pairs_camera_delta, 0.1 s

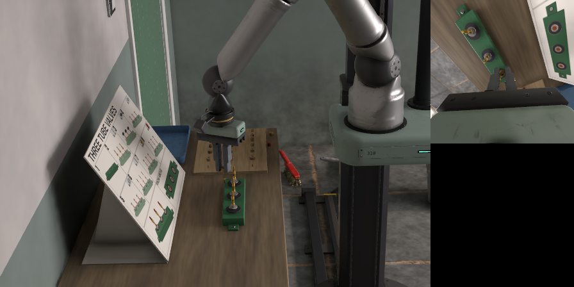R 19 56 1776, 6 90 42, -90 -14 42, 11. Base. Camera 893, -6 -90 -42

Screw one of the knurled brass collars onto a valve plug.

position x=+6 y=+10 z=-28 rotation rx=-1.5 ry=-23.1 rz=-10.8 grip=-11 | base forward=+0 left=+0 turn_left=+0.0
